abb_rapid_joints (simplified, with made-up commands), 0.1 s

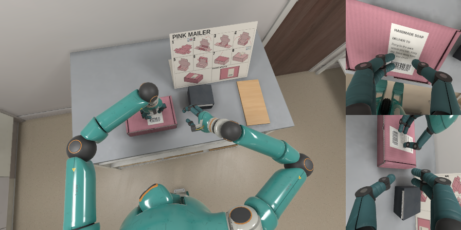R joints 41 71 -23 133 -113 62 -127, 452 -169 1025, 56 48 -68, 76 2 64, 33, tips 0 -26 146, 12 24 147, -12 24 146. L joints 95 23 -68 68 -94 93 -16, 513 -21 967, 0 0 -100, 19 -98 0, 35, tips 0 26 145, 12 -25 147, -12 -26 147. Torso joints 481. Base. Camera 203 -45 1852, 30 -7 -95, -18 -98 1
T_ROB_R: MoveAbsJ [40.8,70.6,-22.7,132.7,-112.9,62.0,-127.5], v10, fine, tool0;
T_ROB_R: g_MoveTo 32.9;
T_ROB_R: Set_thumb [0.0,-25.6,145.6];
T_ROB_R: Set_index [11.5,24.5,146.9];
T_ROB_R: Set_middle [-11.5,24.3,146.4];
T_ROB_L: MoveAbsJ [94.8,23.3,-68.0,68.2,-93.6,93.4,-15.8], v10, fine, tool0;
T_ROB_L: g_MoveTo 34.8;
T_ROB_L: Set_thumb [0.0,26.3,145.4];
T_ROB_L: Set_index [11.5,-25.4,146.9];
T_ROB_L: Set_middle [-11.5,-25.6,146.6];
Set_torso [481.1];
Set_base [0.0,0.0,0.0];

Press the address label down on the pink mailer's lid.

T_ROB_R: MoveAbsJ [40.8,70.6,-22.8,132.7,-112.9,61.9,-127.5], v10, fine, tool0;
T_ROB_R: g_MoveTo 33.1;
T_ROB_R: Set_thumb [0.0,-25.1,145.5];
T_ROB_R: Set_index [11.5,24.2,146.9];
T_ROB_R: Set_middle [-11.5,24.0,146.3];
T_ROB_L: MoveAbsJ [94.4,24.8,-67.9,73.4,-93.2,93.7,-18.7], v300, fine, tool0;
T_ROB_L: g_MoveTo 36.6;
T_ROB_L: Set_thumb [0.0,27.5,145.7];
T_ROB_L: Set_index [11.5,-26.2,147.2];
T_ROB_L: Set_middle [-11.5,-26.8,146.7];
Set_base [-0.1,0.0,0.0];
